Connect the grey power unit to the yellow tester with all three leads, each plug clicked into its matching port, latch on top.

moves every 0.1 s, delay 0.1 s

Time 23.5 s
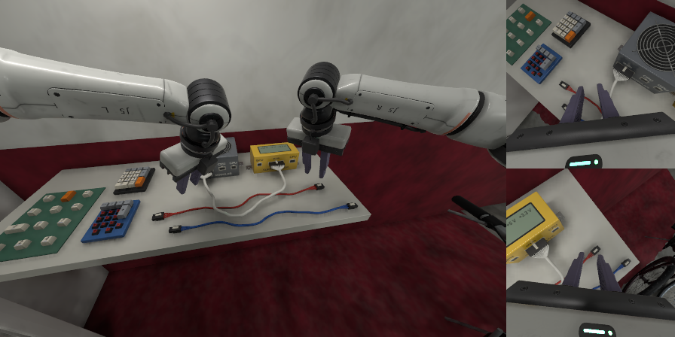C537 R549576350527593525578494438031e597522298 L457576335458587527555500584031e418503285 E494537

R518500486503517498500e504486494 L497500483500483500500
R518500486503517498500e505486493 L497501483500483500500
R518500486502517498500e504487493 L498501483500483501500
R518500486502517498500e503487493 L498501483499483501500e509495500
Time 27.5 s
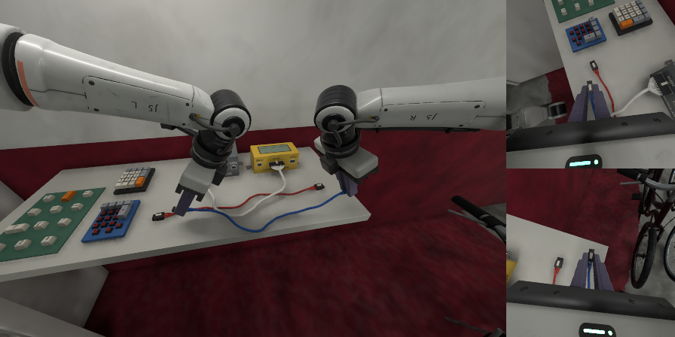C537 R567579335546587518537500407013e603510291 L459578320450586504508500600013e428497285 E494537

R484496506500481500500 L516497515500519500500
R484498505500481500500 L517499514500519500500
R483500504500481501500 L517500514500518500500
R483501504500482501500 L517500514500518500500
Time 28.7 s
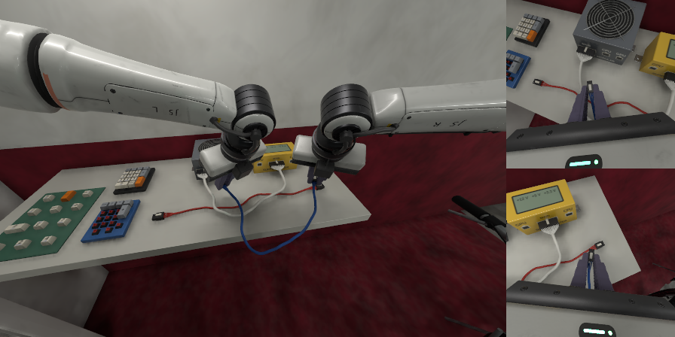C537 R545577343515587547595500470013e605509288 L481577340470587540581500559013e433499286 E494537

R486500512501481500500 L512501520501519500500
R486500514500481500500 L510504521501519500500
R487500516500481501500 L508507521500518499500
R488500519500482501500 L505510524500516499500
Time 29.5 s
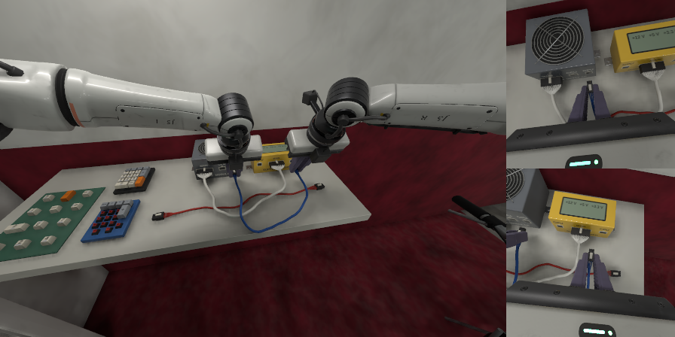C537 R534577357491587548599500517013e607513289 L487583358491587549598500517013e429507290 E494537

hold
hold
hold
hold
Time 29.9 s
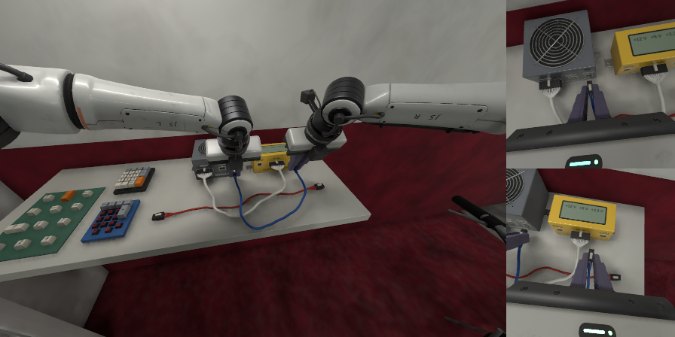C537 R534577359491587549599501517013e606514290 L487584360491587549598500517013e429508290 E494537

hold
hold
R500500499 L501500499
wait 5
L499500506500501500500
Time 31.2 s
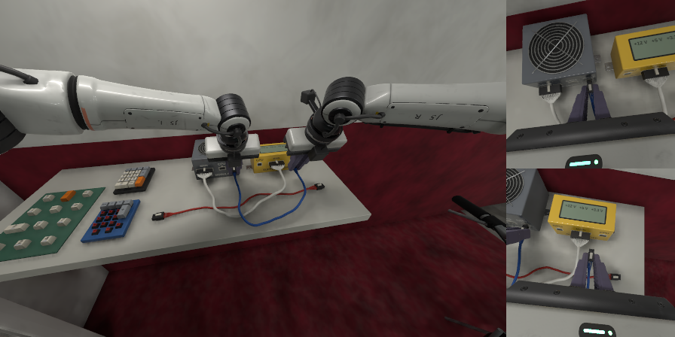C537 R534577359491587549599501517013e606514290 L486584363492587549599500516013e429509291 E494537

L498500508
L498501510501500500500
L497501513
L497501514
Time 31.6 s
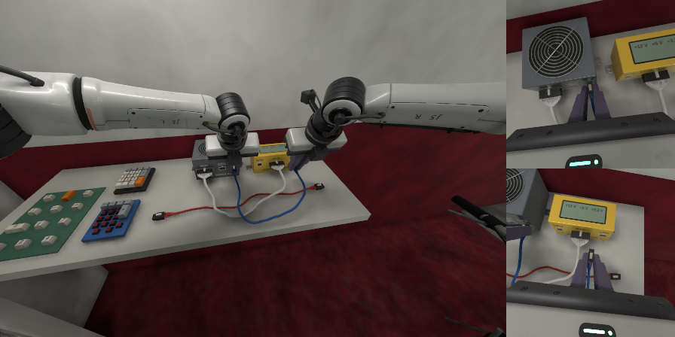C537 R534577359491587549599500517013e606514291 L486584365492587549599500515013e430510292 E494537

L497501513
L498501507
L499501501502500500500
L500501498
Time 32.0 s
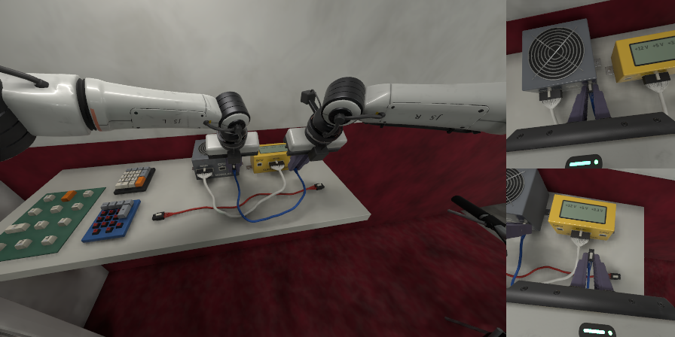C537 R534577359491587549599501517013e606514290 L486584366492587549599500515013e430511292 E494537

L500501497
L500500498
L500500499
L500500500
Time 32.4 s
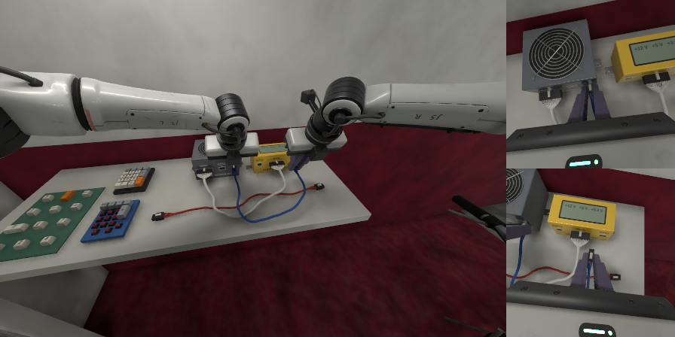C537 R534577359491587549599501517013e606514290 L486584365492586550599500515013e429510291 E494537

hold
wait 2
L500501499499500500510
hold
L500501499500500500500
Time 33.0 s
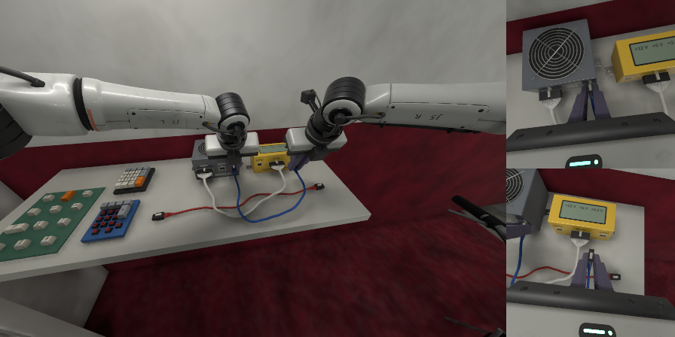C537 R534577359491587549599501517013e606514290 L486584365492587550599500515017e430510291 E494537

hold
L500495499
L500487496
L496481491500497500500
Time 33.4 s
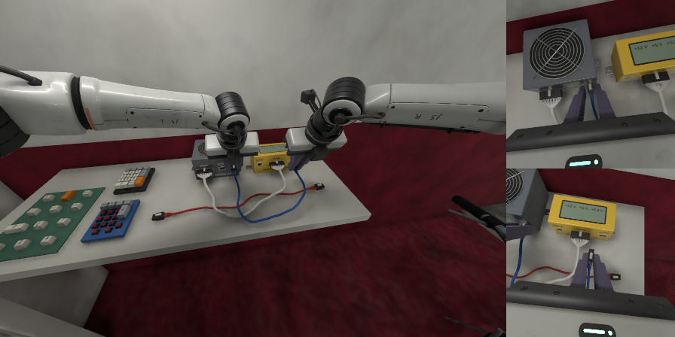C537 R534577359491587549599501517013e606514290 L486582365492586550599500515023e430510291 E494537

L488480485500492500500
L479485480500487500500
L472493479500484500500
R496500500 L469500479499483500513e488489491
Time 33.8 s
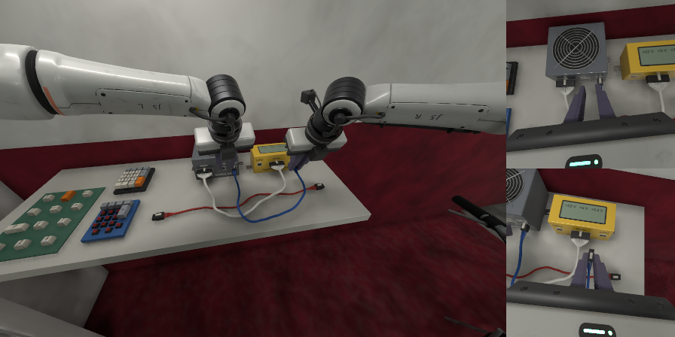C537 R534577359491587549599501517013e606514290 L479575358485586549596500529023e426504288 E494537

R488500501 L469502479499482500500
R478500501 L469501479500482500500
R469500501 L469501479499482500500
R464500501 L470501479499483500500
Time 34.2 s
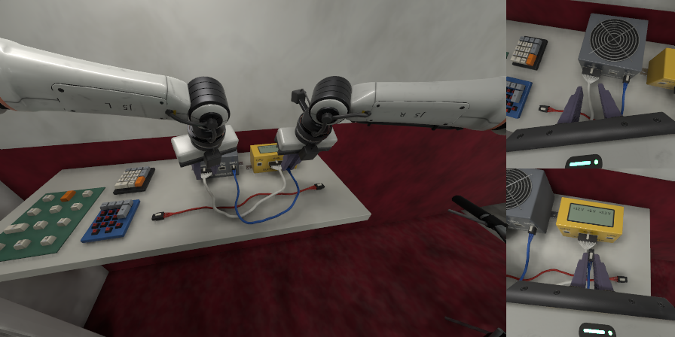C537 R527577359491587548599501517013e601513293 L465575348473586543584499554036e420500284 E494537

R463500502 L473501481499484501500
R468504504e471497512 L478500484499487501500
R477511507501499500500 L485500489500491500500
R485515509 L491500494500495500500
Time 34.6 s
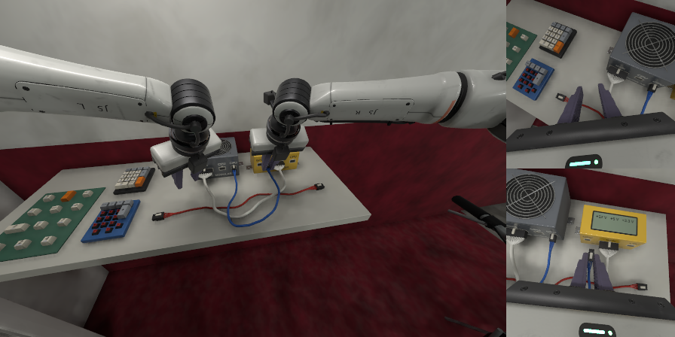C537 R512578361492587549599500517013e588512299 L454576341465587535570500571036e415499281 E494537

R493515508 L496500498
R498510506
R500505502
hold
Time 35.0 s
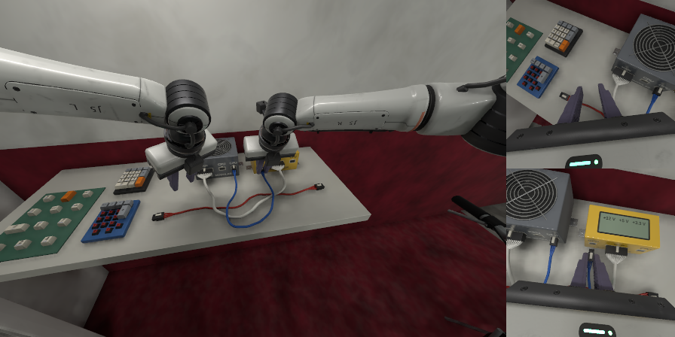C537 R509584364491587549598500518013e584515302 L452576339464587534568500573036e414498280 E494537

hold
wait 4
R499500506
R499500510
R498500509
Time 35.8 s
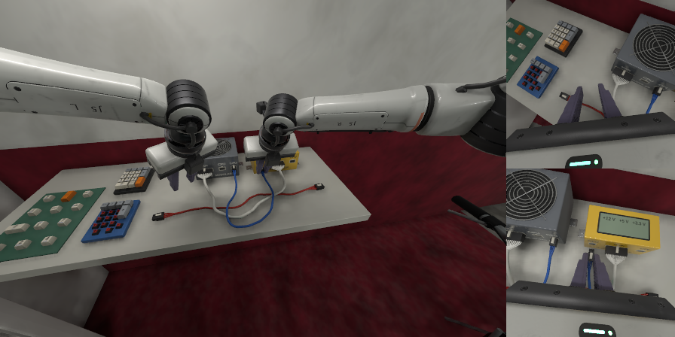C537 R509584365491587549598500518013e583515302 L453576340464587534568500573036e414498281 E494537

R498500507
R499500506
R499499507
R498500510
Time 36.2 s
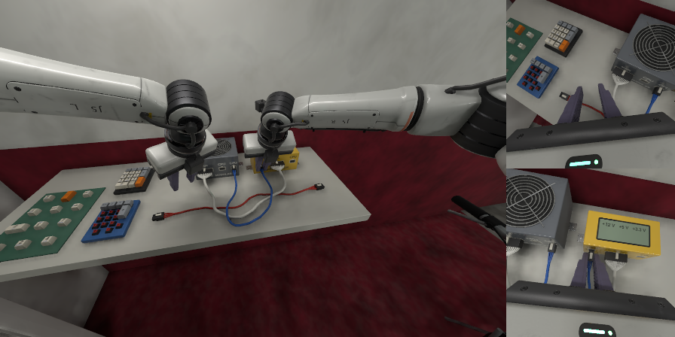C537 R508584368491587549598500518013e581516303 L453576340464587534568500573036e414498281 E494537

R498500513502501500500 L500501500
R498500514503501501500
R499500512
R500500507502500501500
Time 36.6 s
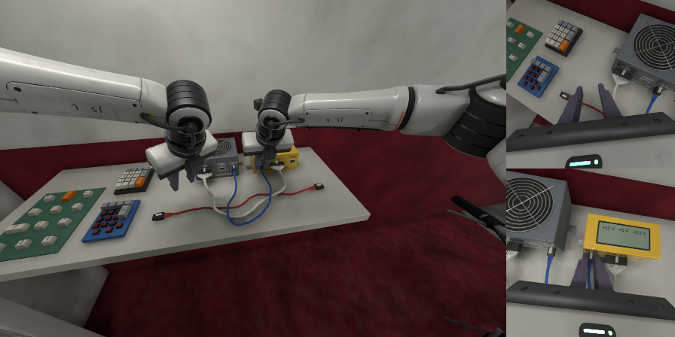C537 R508584370492587548599500517013e579517304 L453576340464587535568500573036e414498281 E494537

R501500502
R501500499501500501500
R501499498
hold
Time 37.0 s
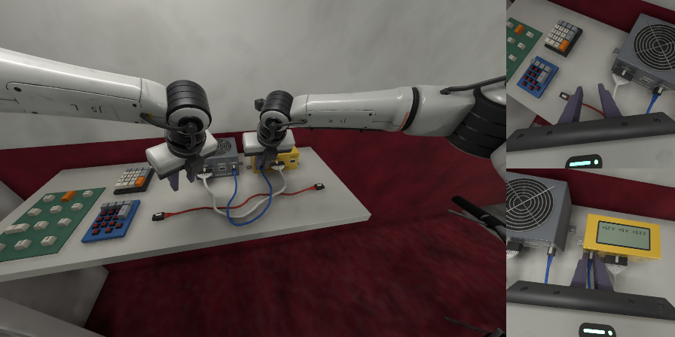C537 R508584369491587549598500517013e581516303 L453576339464587534568500573036e414498281 E494537

R500499500
hold
hold
R500500500500500499510
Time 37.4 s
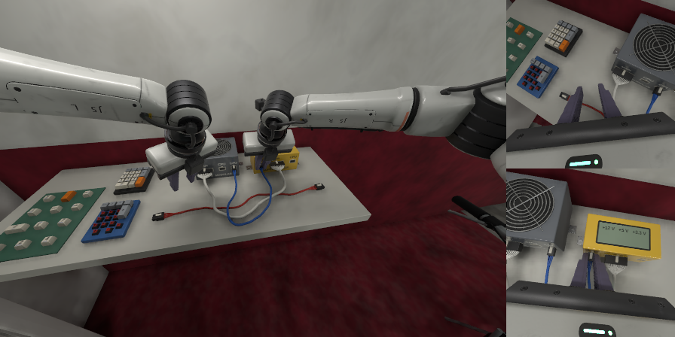C537 R508584369491587548598501517013e581517303 L453576339464587534568500573036e414498281 E494537

hold
hold
hold
R500498499 L500500500500499500500
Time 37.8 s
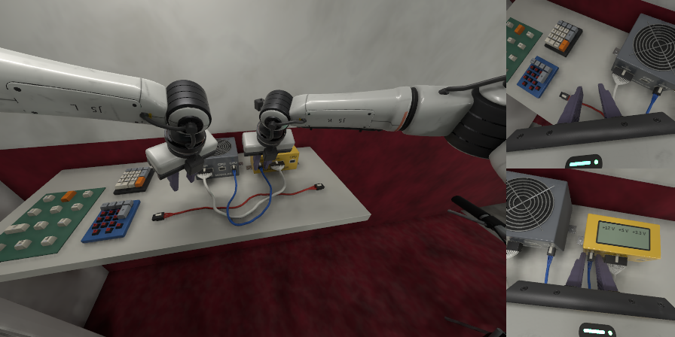C537 R508584369492587548598500517023e580516303 L453576339464587534568500573036e414498281 E494537

R501491497 L498501498500496500500
R503483495500501500500 L497501497500494500500
R507481492500506500500 L495502495500491500500
R512483491500511500500 L494503494500489500500
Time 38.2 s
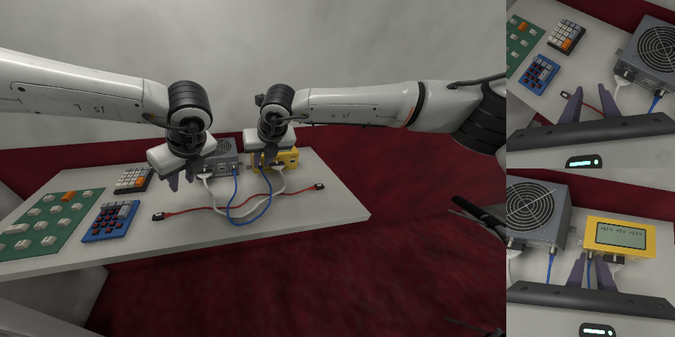C537 R509580368492587549599500517023e581515302 L452576339462587533565500576036e415498281 E494537

R517490493500514500500e502488495 L493503493500487500500
R519497495500517500513 L493503492500485500500
R520501496500518500500 L493503492500484500500
R519501495500518500500 L492503492499485500500
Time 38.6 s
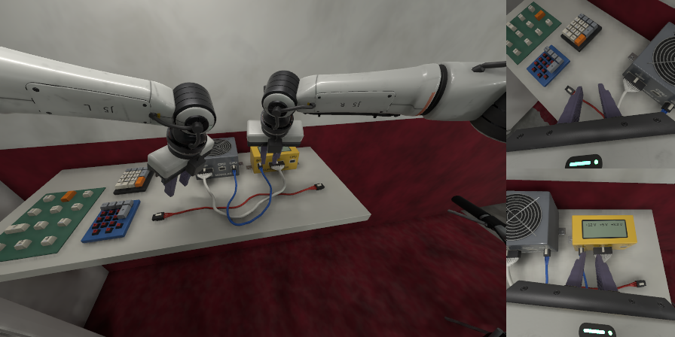C537 R515575365502587550600500496023e582510300 L449577336457587524548499588036e416499282 E494537

R520501495500518500500 L492504491499485500500
R519501495499518500500 L492504491500484500500
R519501495499518500500 L493503492500484500500
R519500495500518499500 L493503491500485500500e504500501
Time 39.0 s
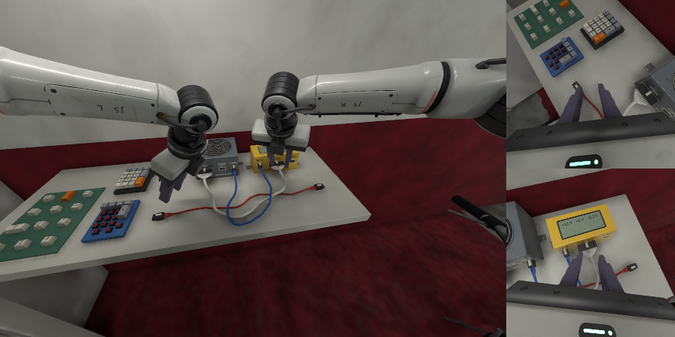C537 R524576363515587547595501468036e582509300 L445579332452587513525500597036e418500283 E494537

R520500494500518499500 L493504491500485500500
R520501494500518500500 L493503492500484500500
R519501495500518500500 L494503492500484500500
R519501494499518500500e497497500 L494504492500486500500
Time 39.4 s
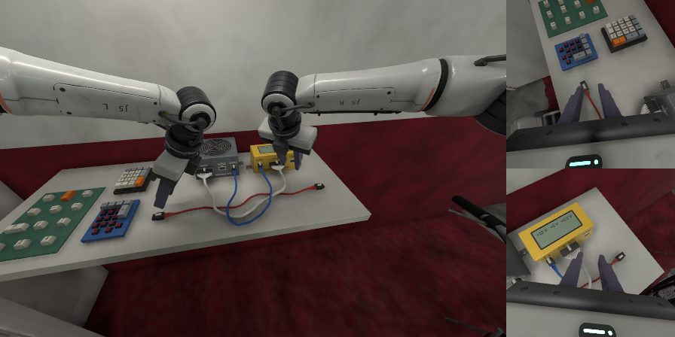C537 R533576360527587541582501443036e581508300 L442580328451587501501500600036e418501284 E494537

R519501493499518500500 L494503493500488500500
R519500494500518499500 L495502494499489500500
R518502493500518499500 L497502495500491500500
R518502494500517500500 L498502496500493500500
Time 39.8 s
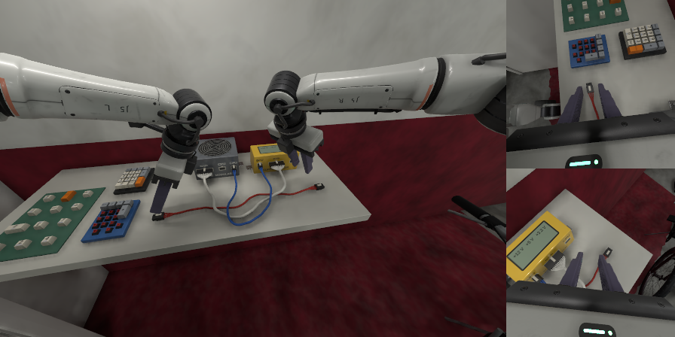C537 R541576358538587531563500423036e581507300 L440582325452587491482500598036e418502284 E494537

R518503494500517500500
R518505494499517500500
R517508494499516500500
R515511494500515500500
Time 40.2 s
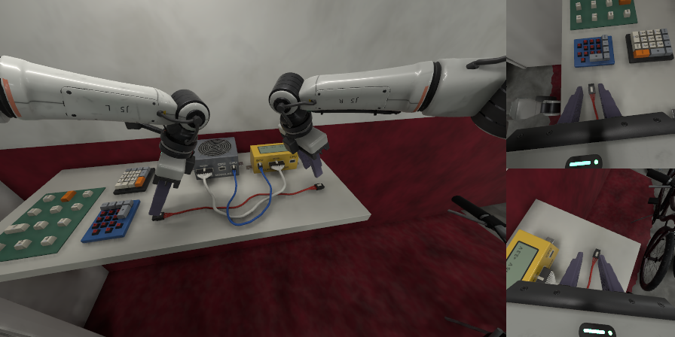C537 R549578355545587520541500409036e581509300 L439582324452587488475500597036e417503284 E494537

R511511495500511499500
R506508497500507500500
R503504499
R501501500500501500500
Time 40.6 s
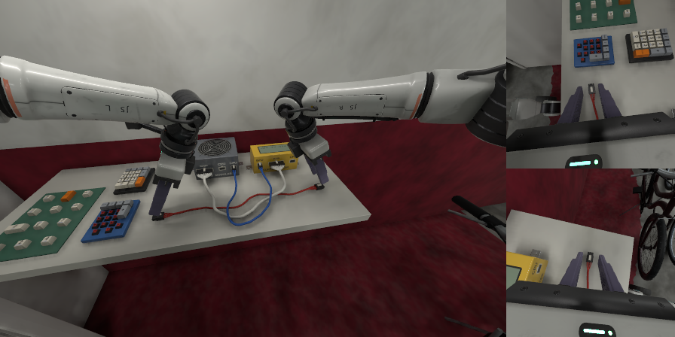C537 R554582353547587512524500403036e582511301 L439582324452587488475500597036e418503284 E494537

hold
hold
R500507500500499500490 L500507500500500500491
R499514500 L500514500
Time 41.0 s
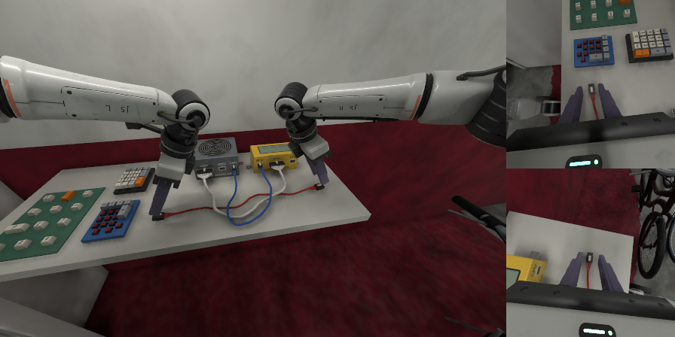C537 R555582353548587511523500403036e582512301 L439582324452587488476500597036e418503284 E494537

R499518501 L499517500
R500517501 L500516500
R500514500 L500514500
R499511499 L500511500
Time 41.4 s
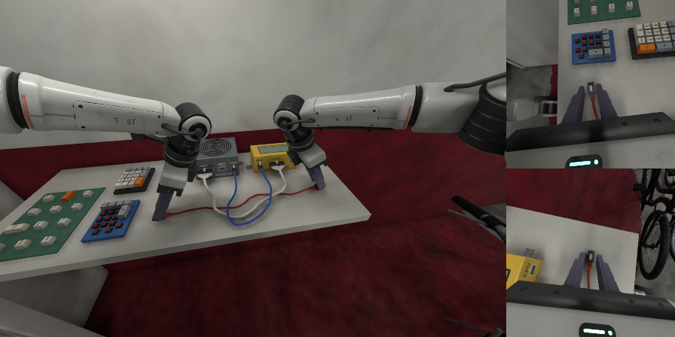C537 R555589353548587511523500403026e582515302 L439589324452587488476500597027e418506286 E494537

R500506500 L500506500
R500502500
hold
R500500500500500500474 L500500500500500500473
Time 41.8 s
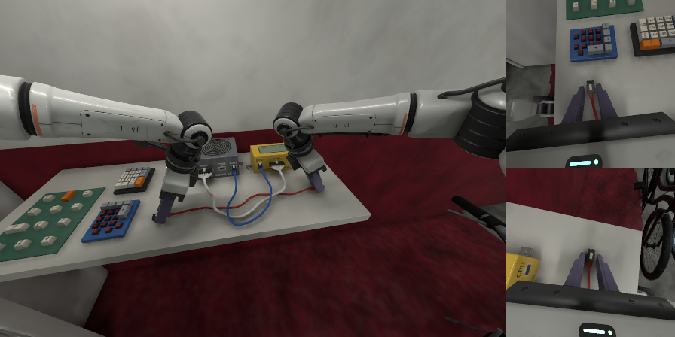C537 R554592353547587512524500403026e582516303 L439592324452587488476500597027e418507287 E494537

hold
hold
hold
hold
hold
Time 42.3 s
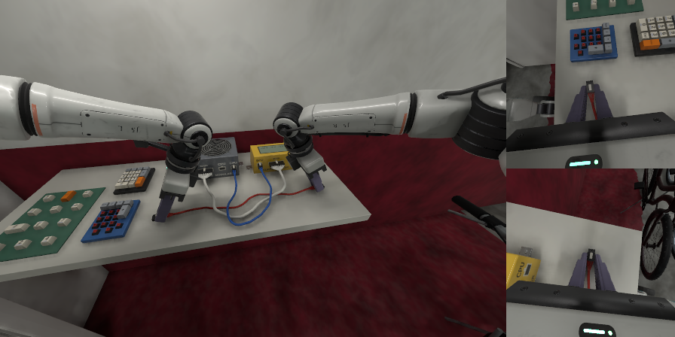C537 R554592353547587512524500403017e582516303 L439592324452587488476500597018e418507287 E494537

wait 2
R500492500500499500500 L501491500500501500500
R499484501500498500500 L502482501500503500500
R498475502500494500500 L505474504500508500500
R497471504500489500500 L509471507500513500500
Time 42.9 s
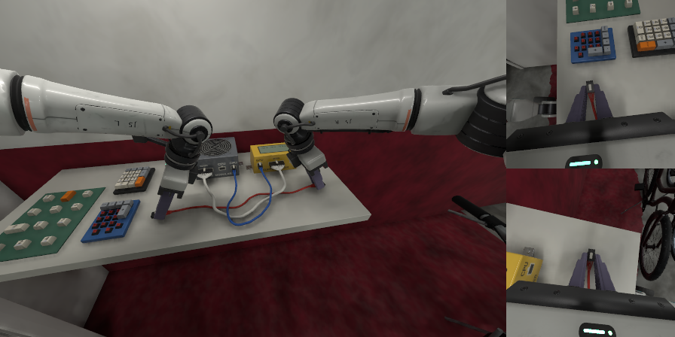C537 R554589353547587512525500403017e582515302 L440588324452587489478500597017e418505286 E494537

R497475505500486500500 L513476508500516500500
R496483505500484500500e507488493 L515485508500518501500
R494490506500483500500 L516491508500518500500
R495494505500484500500 L516495507500518500500
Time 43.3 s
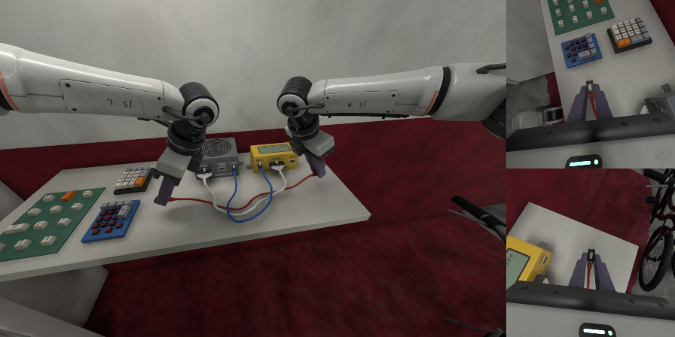C537 R553578355544587522544500410017e585509299 L445578327450587500501500600017e420500284 E494537

R494498505500484500500 L517498507500518499500
R494499505500483500500 L519500508500518499500
R494500504500484501500 L519500508500518499500
R494500504500484501500 L519500508500518500500
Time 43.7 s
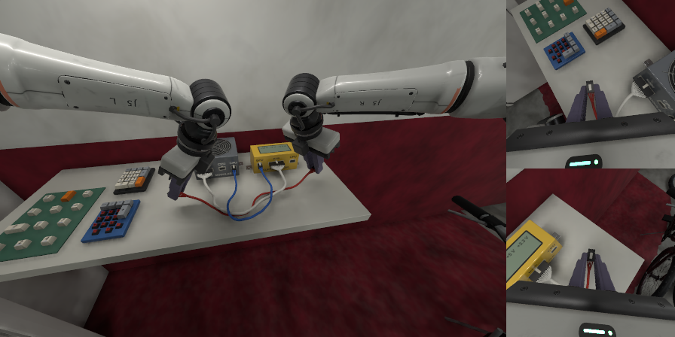C537 R550577357537587532566500425017e589508297 L453577331453587514529500596017e422499284 E494537

R494500504500483500500 L519500508500518500500
R494500505500483500500 L519501508500517499500
R494500505500484500500 L518500509501517499500
R493500504500484500500 L517500509500518500500
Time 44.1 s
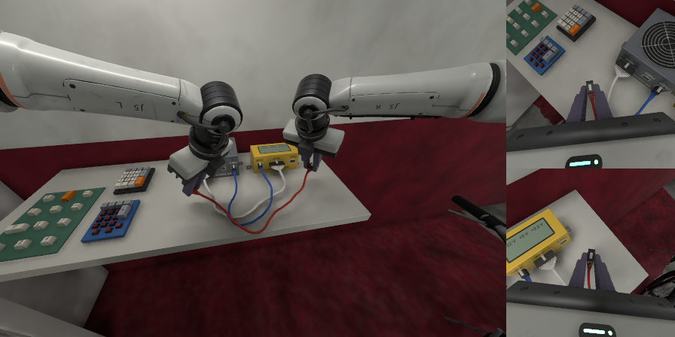C537 R548577359527587541583500444017e594509295 L461577334458587526554500584017e424499284 E494537

R493500504500484500500 L517500510500518500500e502498499
R494500505500483501500 L517500511500518499500
R494500505500483501500e511501494 L516500512500518499500
R494500505500484500500 L515500513500518500500
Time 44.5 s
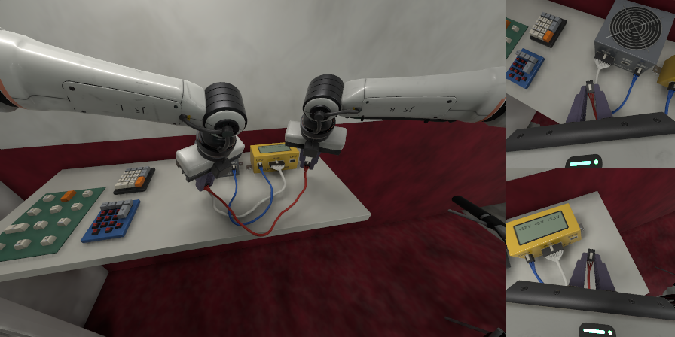C537 R545577361516587546594500467017e599510293 L469577339467587537575500566018e424498284 E494537

R494500506500484500500 L513500514500518500500
R494501506500483500500 L511501516501518499500
R494503507500483500500 L509504517501518499500
R495506507500484500500 L508507518500518500500
